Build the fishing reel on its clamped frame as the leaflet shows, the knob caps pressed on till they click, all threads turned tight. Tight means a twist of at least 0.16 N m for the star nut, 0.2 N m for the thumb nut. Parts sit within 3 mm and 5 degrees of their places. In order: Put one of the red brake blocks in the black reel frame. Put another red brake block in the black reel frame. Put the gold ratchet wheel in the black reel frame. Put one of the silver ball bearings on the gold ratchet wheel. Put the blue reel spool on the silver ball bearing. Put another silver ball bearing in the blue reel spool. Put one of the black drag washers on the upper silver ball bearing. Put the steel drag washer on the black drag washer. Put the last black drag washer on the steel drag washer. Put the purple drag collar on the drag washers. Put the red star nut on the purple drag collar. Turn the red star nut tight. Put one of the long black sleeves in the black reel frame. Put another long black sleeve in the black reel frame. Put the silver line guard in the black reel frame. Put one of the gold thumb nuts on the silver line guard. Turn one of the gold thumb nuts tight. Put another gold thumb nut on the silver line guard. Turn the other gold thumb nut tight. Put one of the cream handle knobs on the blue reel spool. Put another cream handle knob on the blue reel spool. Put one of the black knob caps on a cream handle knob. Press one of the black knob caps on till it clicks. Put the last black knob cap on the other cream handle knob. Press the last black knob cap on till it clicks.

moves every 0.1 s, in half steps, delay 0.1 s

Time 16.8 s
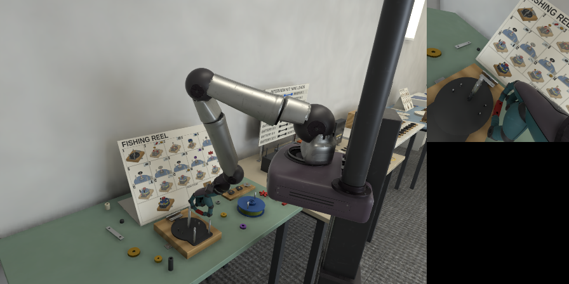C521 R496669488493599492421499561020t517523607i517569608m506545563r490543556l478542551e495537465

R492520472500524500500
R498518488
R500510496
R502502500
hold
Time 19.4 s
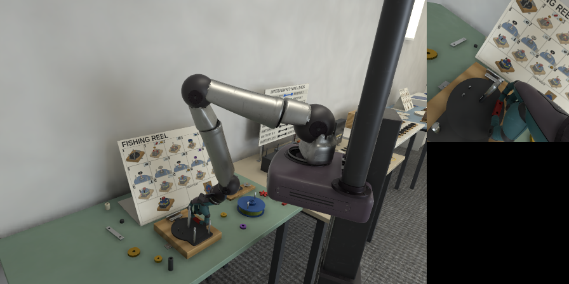C521 R495674482493599493430500571020t517523607i517569608m506545563r490543556l478542551e493541457

R502514500
R502510500
hold
hold
hold
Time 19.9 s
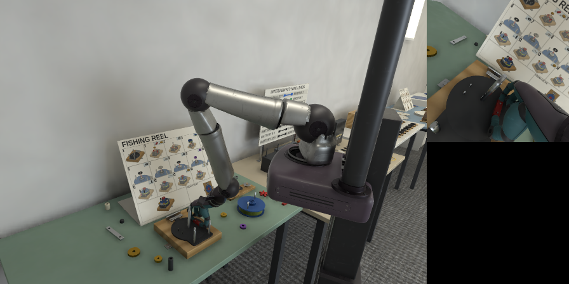C521 R495676482493599493430500571020t517523607i517569608m506545563r490543556l478542551e492544457

Rt500504499i501495499
Rt500501500i500499500
Rt500498500i500501500
Rt500496500i500503499
Rt498494500i499506499m500500501r500499501l500500501
Rt499495500i499506500m500499505r500498504l501498503
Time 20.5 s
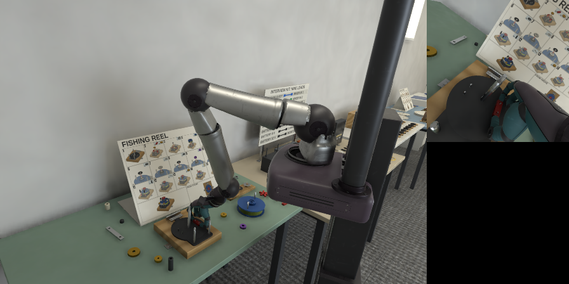C521 R495676482493599493429500571024t517520607i517572607m506545563r490543556l478542551e492544457

Rt497497500m500498507l501498505
R504496502500502500500t500497500m500498508r500499506l500499503
R506476502502508500500t500497500m500500506
R514452506502514498500t500498500r500500504l500500502
R536438518504524496500t500501500m500500502
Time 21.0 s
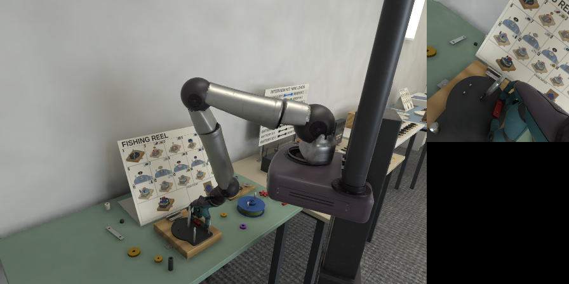C521 R495674483493600494431499573031t516515607i516577608m506543573r490541563l478540556e493540456

R560440533506534492500r500500502
R579458547506540490500l500500502
R589474553506544490500r500499501e504486506
R597490557506544490500r500499501
R597498555506544488500
